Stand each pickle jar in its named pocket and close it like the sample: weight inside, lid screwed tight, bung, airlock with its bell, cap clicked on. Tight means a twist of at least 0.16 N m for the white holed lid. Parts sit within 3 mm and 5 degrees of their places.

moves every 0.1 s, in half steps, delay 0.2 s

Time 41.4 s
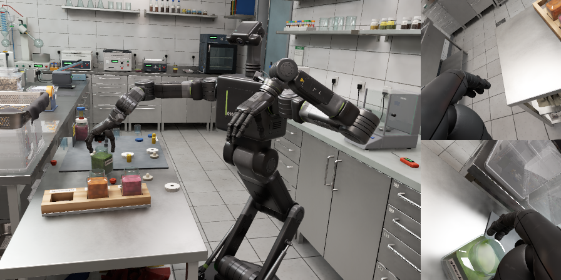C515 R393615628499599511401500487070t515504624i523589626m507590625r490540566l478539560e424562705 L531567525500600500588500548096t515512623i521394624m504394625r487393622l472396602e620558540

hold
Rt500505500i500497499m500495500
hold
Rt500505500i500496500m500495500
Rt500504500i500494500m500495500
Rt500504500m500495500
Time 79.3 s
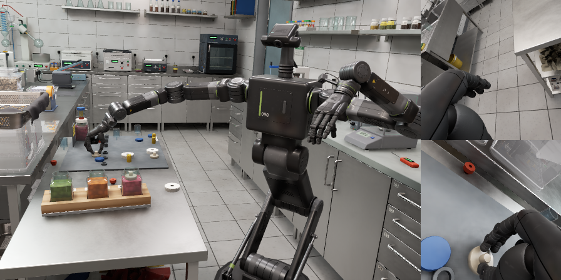C515 R369635683500600501401500487017t515529624i524557626m507566625r490540566l478539560e459565722 L591567535500600500578500563096t515512623i521394624m504394625r487393622l472396602e677558564

Ri500499500
Rt500505499i499500499m500498499r500500499l500500499
Rt501509498i499499498m500496499r500500497l501500497
Ri499498499
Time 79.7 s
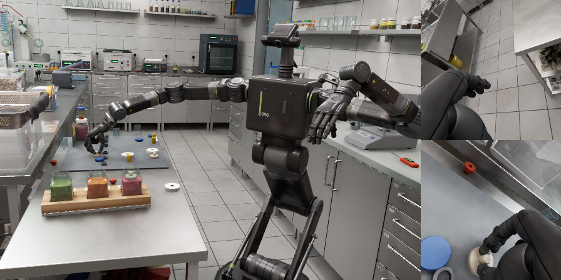C515 R369635683500600501401500487016t515528624i524553625m507566625r490540566l478539560e459565722 L591567535500600500578500563096t515512623i521394624m504394625r487393622l472396602e677558564

Ri499496499r500500497l501501497
Ri499495499r500500497l501500497
R500496500t500505499r500500497l500500498
R500492500i499495498m500499500r500500497l500500498
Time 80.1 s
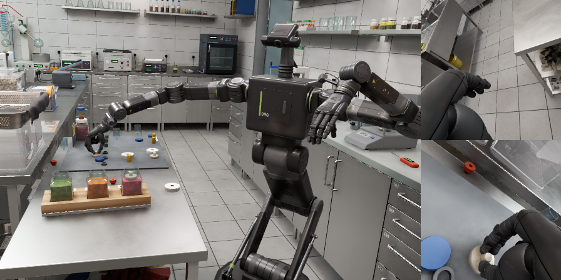C515 R369635683500600501401500487011t515532623i524554625m506562624r490540563l479540556e459565722 L591567535500600500578500563096t515512623i521394624m504394625r487393622l472396602e677558564

R502486499i499495498r500500497l500500498
R502478499t502503500i499496499l500501498
R502470499t502502500i499497499m500501501r499501499
R501462498r499502500l500501500
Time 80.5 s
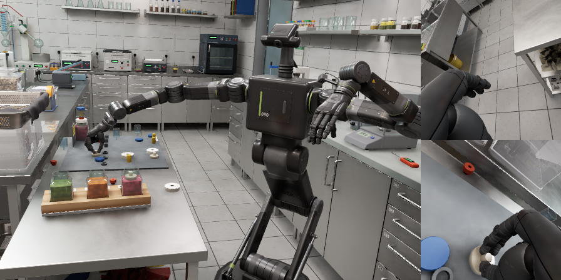C515 R369634683500600501401500487010t514533624i524553625m506561624r491540559l479540553e460565723 L591567535500600500578500563096t515512623i521394624m504394625r487393622l472396602e677558564

R502466499499500498500i499496499r500501501l500500501
hold
R502492499
hold
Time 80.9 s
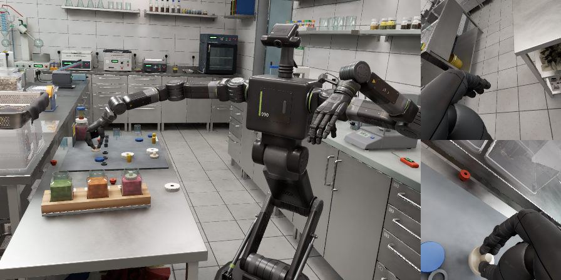C515 R369628683501600500401501487011t515532624i523554625m506562625r490541559l479541553e460563724 L591567535500600500578500563096t515512623i521394624m504394625r487393622l472396602e677558564

hold
R512472490501496502500
R524444482499492502500
R537418472499490502500
R548406466499488502500
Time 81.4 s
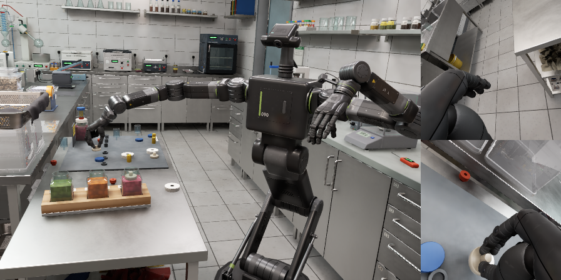C515 R369628683501600501401501487011t515532624i523553626m506562625r490541559l479540554e460563725 L591567535500600500578500563096t515512623i521394624m504394625r487393622l472396602e677558564

R555404460499484504500
R556406458499482504500t501505499i499495498m500499499r500500501l500500501
R553422461499484502500m500498499
R544440466498486501500t501506498r499501499l500500499
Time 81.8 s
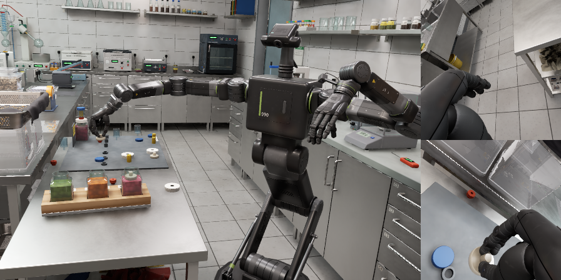C515 R378610676498600500402498478011t515532624i523553626m506562625r490541559l479540554e463558732 L591567535500600500578500563096t515512623i521394624m504394625r487393622l472396602e677558564

R527466479t502507498i499495498m500498500
R512486490500496500500t502506499m500499500r500501498l500501498
Rt502503500i499496499m500501501l501500500
Rr500500501
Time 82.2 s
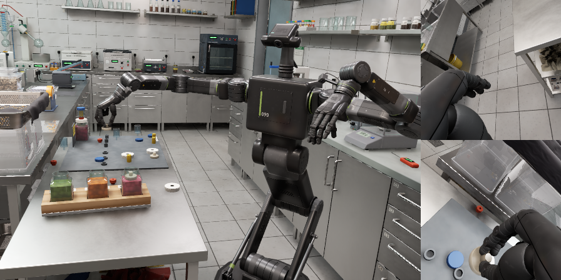C515 R386598669496600499405496469009t514533624i524553625m506560624r490542559l478540553e465556735 L591567535500600500578500563096t515512623i521394624m504394625r487393622l472396602e677558564

Rl501499501
Rl500500501
B501501501
B506505507
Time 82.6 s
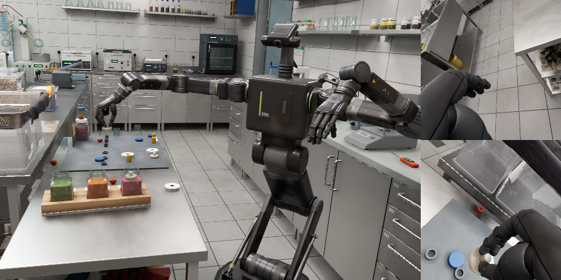C515 R386598669496600499405496469010t515532624i524553626m506561625r490542559l479540553e465556736 L591567535500600500578500563096t515512623i521394624m504394625r487393622l472396602e677558564

B515513519
B525522532
B534531543
B541538552
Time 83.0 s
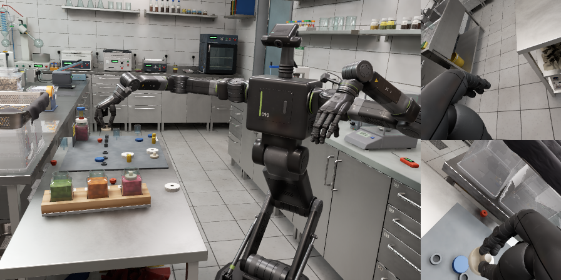C515 R387598662496600498406496467010t515532625i524553626m506561625r490542560l478541554e463556729 L595566533500600499576500565096t515512623i521394624m504394625r487393622l472396602e680558563

B544540556
B545541558
B542539554
B536534548
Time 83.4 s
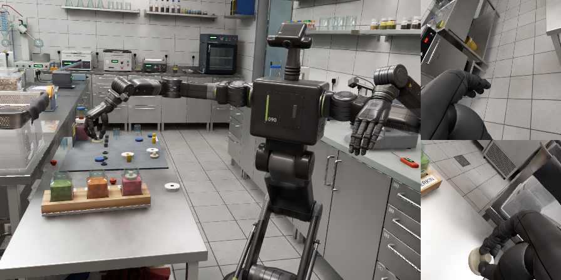C515 R393598608497600498412496453010t515532625i524553626m506561625r490542560l478541554e458556688 L617568511500600500565500576096t515512623i521394624m504394625r487393622l472396602e697558556

B529527539
B521519527
B511509513
hold
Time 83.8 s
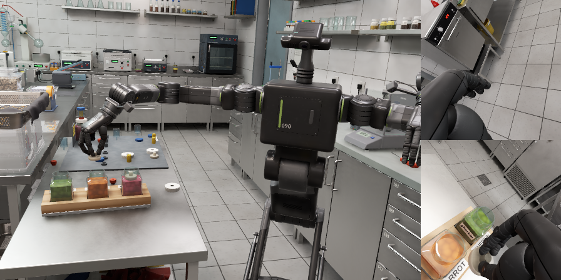C515 R404598563497600498419496442010t515532625i524553626m506561625r490542560l478541554e459556648 L640568497500600500555500584096t515512623i521394624m504394625r487393622l472396602e714558552

hold
hold
hold
hold
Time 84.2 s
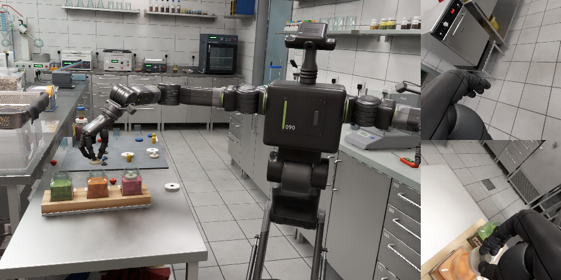C515 R408598553497600498421496439010t515532625i524553626m506561625r490542560l478541554e460556642 L646567495500600500552500585096t515512623i521394624m504394625r487393622l472396602e717558552

hold
hold
hold
R504512501
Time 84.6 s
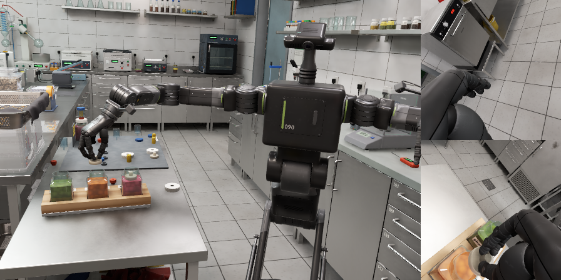C515 R408598553497600498421496439010t515532625i524553626m506561625r490542560l478541554e460556642 L646567495500600500552500585096t515512623i521394624m504394625r487393622l472396602e717558552

R510524499
R510530499
R506524498
R502520499
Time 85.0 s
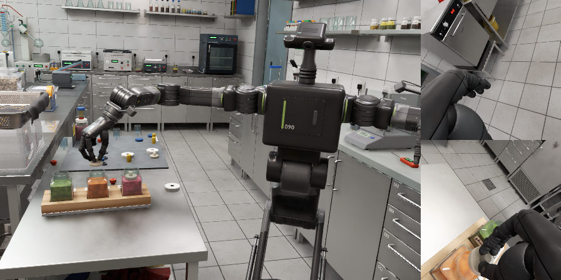C515 R409600553497600498421496439010t515532625i524553626m506561625r490542560l478541554e460556642 L646567495500600500552500585096t515512623i521394624m504394625r487393622l472396602e717558552

R500514500
R500516500
R502522499
R502526499
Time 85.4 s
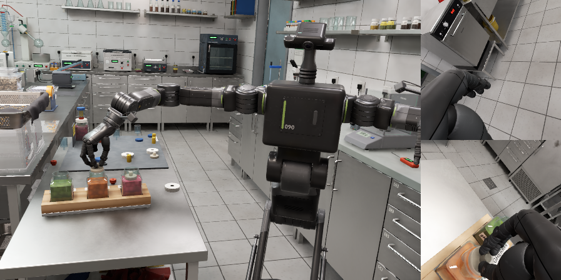C515 R409605553497600498421496439010t515532625i524553626m506561625r490542560l478541554e460557642 L646567495500600500552500585096t515512623i521394624m504394625r487393622l472396602e717558552

R502524499
R502514499
R502510499i499495498r500499501l500500501
R500504500t502505499i499494498r500499500
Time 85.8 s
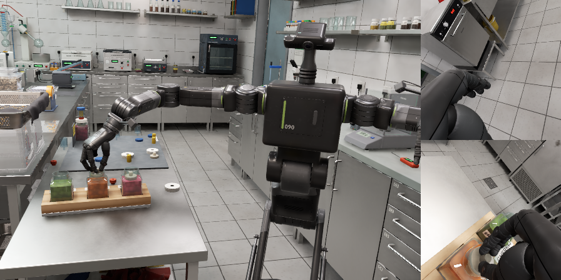C515 R409609553497600497421496439010t515532625i524553626m506560624r490542560l478541554e460557642 L646567495500600500552500585096t515512623i521394624m504394625r487393622l472396602e717558552

Rt502506499r500500499l501500500
Rt502507498i498493497l501500499
Rt502508498m500502501r500501498l500501498
Rr500501498
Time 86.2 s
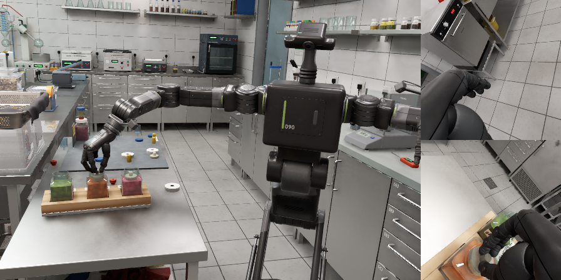C515 R410610552497600497421496439008t515532625i524553626m506559624r490541560l478541555e460557642 L646567495500600500552500585096t515512623i521394624m504394625r487393622l472396602e717558552

Rt501504499i499496499m500501500r500500499
R500500500t500499500i501500500m500501500r500499501l500499501
R501498502i500501500
Rt500498500i500501500m500503501r500500501
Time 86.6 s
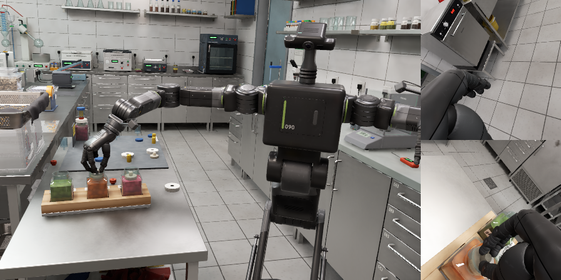C515 R410610552497600497421496439008t515533624i524553626m506559624r490542558l478541553e460557642 L647567495500600500552500585096t515512623i521394624m504394625r487393622l472396602e717558552

Rt500497500i499502500m500504501
R500498500t500495501i500503500m500505501
Rt500489500i500512499m500513501r500500502l501500502
Rt501487501i500514500m500516502r500500503l500500503
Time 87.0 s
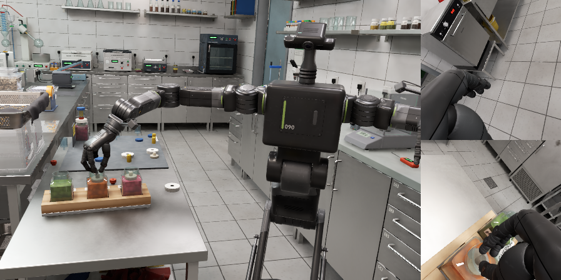C515 R410610553497600498421496439009t515533624i524555626m506559623r490541559l478540554e460557642 L646567495500600500552500585096t515512623i521394624m504394625r487393622l472396602e717558552

R500496500t501486500m500517502r500500503
R500484500t501483501i500511501m500518503r500500503l500500502
R499464498t501480502i500511501m500519504
R499438498t501477503i501511501m500519504r500500502l501500501
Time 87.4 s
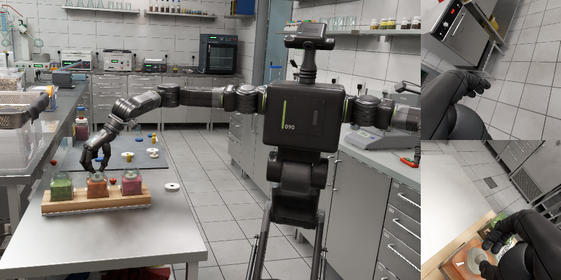C515 R410610553497600498421496439015t515533622i523562624m506564622r490541562l478540556e460557642 L646567495500600500552500585096t515512623i521394624m504394625r487393622l472396602e717558552

R504442501t500486502i501506501m500508502l501500501
R504466501t499505500i500499500m500492500r500499501
R502490499t499510500i500496500m500487499r500499501l500499501
Rt500509500r500499501
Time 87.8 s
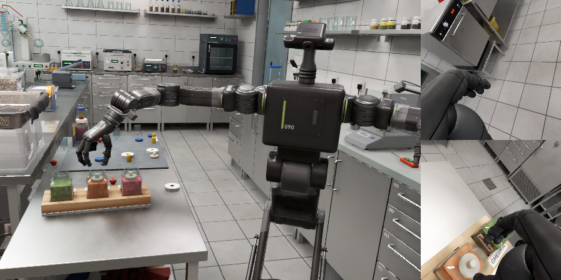C515 R409601553497600497421496439049t516514624i524573625m506583626r490541564l479540558e460556642 L646567495500600500552500585096t515512623i521394624m504394625r487393622l472396602e717558552

Rm500495499
Rm500498500l500500501
hold
B500500498
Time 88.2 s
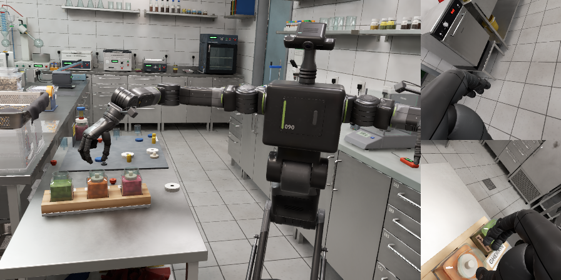C515 R409600553497600497421496439031t515524624i524569625m506570625r490540566l478539559e460556642 L646567495500600500552500585096t515512623i521394624m504394625r487393622l472396602e717558552

B501502490
B502504480
B504505469
B505507459
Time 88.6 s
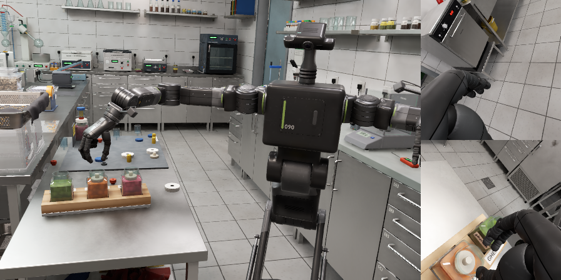C515 R409600556497600498420496440030t515524625i524569625m506569625r490540566l478539560e460556643 L644567494500600500554500584096t515512623i521394624m504394625r487393622l472396602e716558550

B506508450
B506510442
B508511434
B508512428
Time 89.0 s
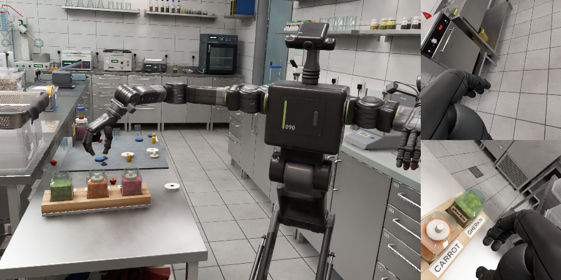C515 R405600578497600498413496451030t515524625i524569625m506569625r490540566l478539560e467556656 L630567485500600500564500577096t515512623i521394624m504394625r487393622l472396602e710558534

B509512425
B509513421
B510513419
B510513421
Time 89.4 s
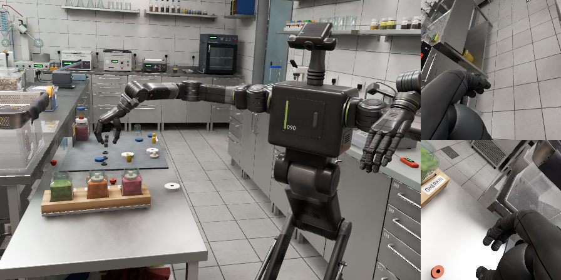C515 R405600615496600499404496471030t515524625i524569625m506569625r490540566l478539560e482556677 L605567475500600500579500561096t515512623i521394624m504394625r487393622l472396602e694558507

B509513421
B508512425
B508511429
B508510436
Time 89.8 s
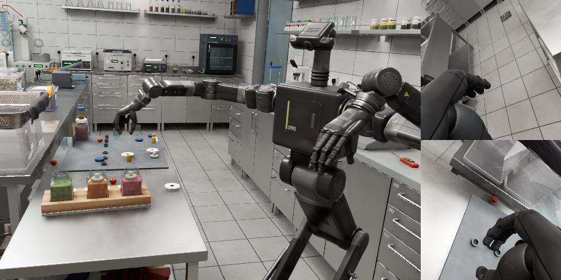C515 R413600649496600500400496492030t515524625i524569625m506569625r490540566l478539560e504556697 L579567471500600500590500543096t515512623i521394624m504394625r487393622l472396602e669558480

B507510442
B506508451
B505507460
B503505470
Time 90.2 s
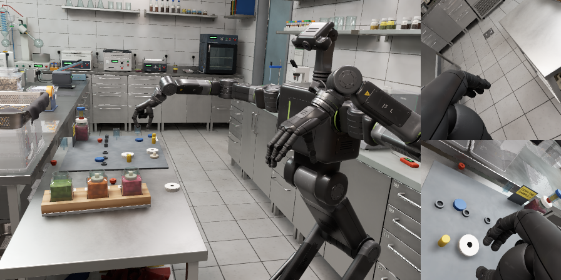C515 R428600683496600500401496514030t515524625i524569625m506569625r490540566l478539560e525556708 L552567473500600500597500523096t515512623i521394624m504394625r487393622l472396602e644558464

B502503479
B501501491
hold
hold
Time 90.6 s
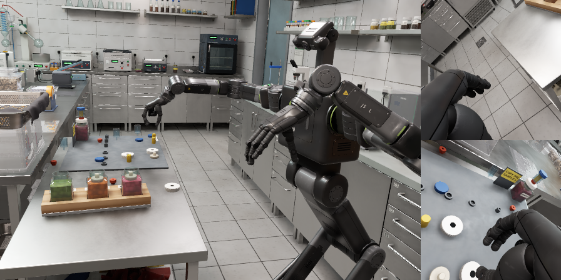C515 R435600694496600501402496522030t515524625i524569625m506569625r490540566l478539560e536556713 L542567475500600500599500515096t515512623i521394624m504394625r487393622l472396602e631558458

hold
R505532490499500498500
R509568483
R512590478499500496500
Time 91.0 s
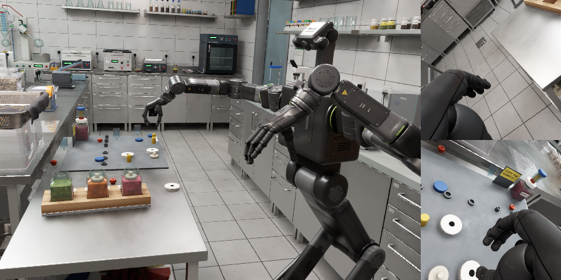C515 R435600694496600501402496522030t515524625i524569625m506569625r490540566l478539560e536556713 L542567475500600500599500515096t515512623i521394624m504394625r487393622l472396602e631558457

R512590478499500496500
R512590478499500496500
R511584480
R509554487499500498500
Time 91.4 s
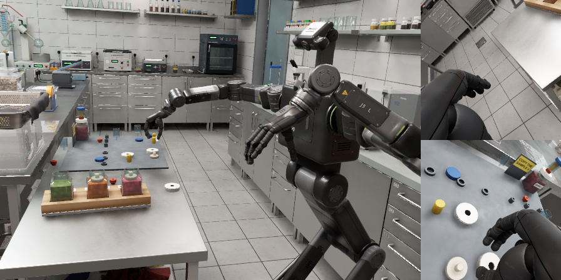C515 R438618690499600500402499522030t515524625i524569625m506569625r490540566l478539560e536558712 L542567475500600500599500515096t515512623i521394624m504394625r487393622l472396602e631558457

hold
R501500498
hold
hold
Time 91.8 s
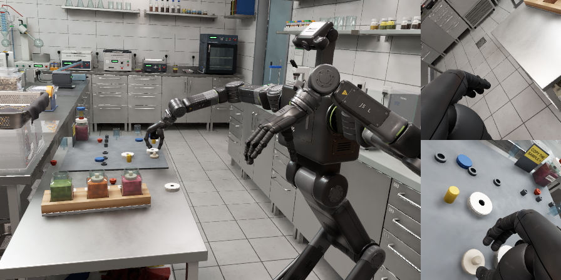C515 R439627688500600500402500522030t515524625i524569625m506569625r490540566l478539560e534560712 L542567475500600500599500515096t515512623i521394624m504394625r487393622l472396602e631558457

R498516501502502499500
R498534501
R500542500
R500534500
R499518498
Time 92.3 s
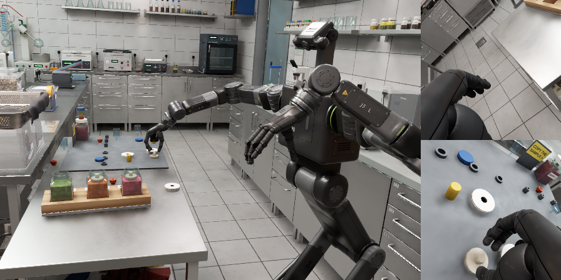C515 R439632688500600500403500523030t515524625i524569625m506569625r490540566l478539560e533561711 L542567475500600500599500515096t515512623i521394624m504394625r487393622l472396602e631558457

hold
R502498499
hold
hold
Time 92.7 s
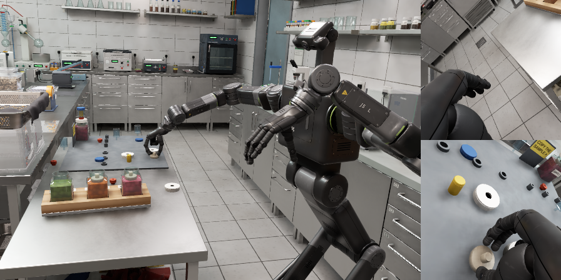C515 R438635688500600500403500523030t515524625i524569625m506569625r490540566l478539560e532562710 L542567475500600500599500515096t515512623i521394624m504394625r487393622l472396602e631558457

hold
Rt500503500i500497500m500497500
Rt500505500i500495500m500495500
Rt500505500i500495500m500495500
Rt500505500i500495500m500495500
Rt500505500i500495500m500495500
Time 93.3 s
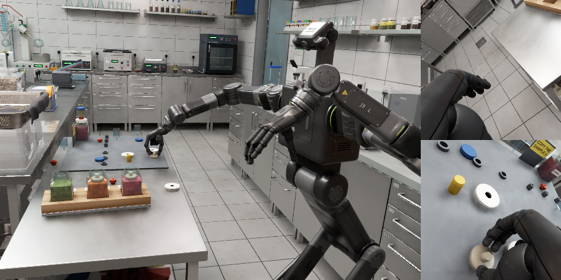C515 R439635688500600500403500523025t515527625i524567625m506567625r490540566l478539560e532562710 L542567475500600500599500515096t515512623i521394624m504394625r487393622l472396602e631558457

Rt500504500i500495500m500495500
Rt500505500i500495500m500495500
Rt500505500i500495500m500495500
Rt500505500i500494500m500495500
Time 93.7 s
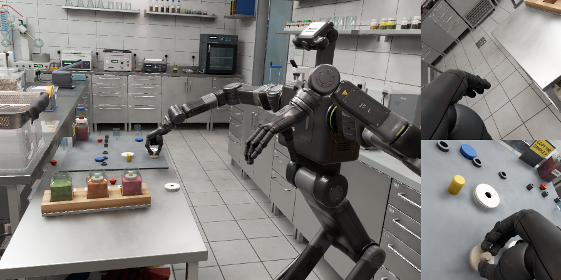C515 R439635688500600500403500523013t515533625i524560625m506560625r490540566l478539560e532562710 L542567475500600500599500515096t515512623i521394624m504394625r487393622l472396602e631558457

Rt500502499i500498499m500499499
Rt500507497i499497498m500497498r500500499l501500499
Rt501511496i499497498m500496497r500500497l501500497
Rt501510497
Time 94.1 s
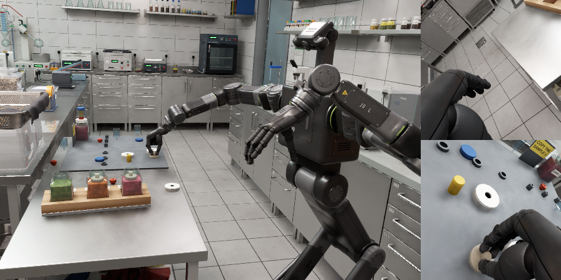C515 R439635688500600500403500523007t515534625i524556626m506557626r490540566l478539560e532562710 L542567475500600500599500515096t515512623i521394624m504394625r487393622l472396602e631558457

Ri499496499r500500497l501500497
Rr500500497
Rl500500498
Rr500500497l500500498
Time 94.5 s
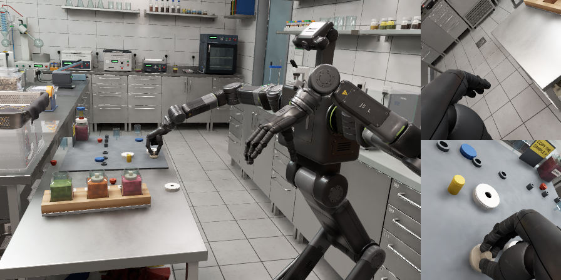C515 R439635688500600500403500523006t515536624i524557625m507557625r490540563l479539557e532562710 L542567475500600500599500515096t515512623i521394624m504394625r487393622l472396602e631558457

hold
Rr500501497l500501498
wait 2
Rr499501499l500501498
hold
